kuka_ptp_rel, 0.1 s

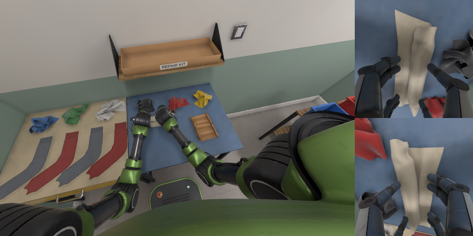R joints -26 8 93 -27 -54 -146, 594 -33 819, 24 0 -97, -97 2 -24, 54, tips 0 -36 145, 12 35 147, -12 35 146. L joints -19 5 97 -20 -52 -155, 596 86 819, 24 0 -97, 97 0 24, 55, tips 0 37 145, 12 -35 146, -12 -35 147. Torso joints 613. Base. Camera 100 -16 1604, 51 -12 -85, -23 -97 0

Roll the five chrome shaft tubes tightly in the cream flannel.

R: GRIP(54.7)
L: PTP_REL {A1 0.04, A2 -0.07, A3 0.02, A4 0.02, A5 0.06, A6 -0.02}
L: GRIP(55.3)
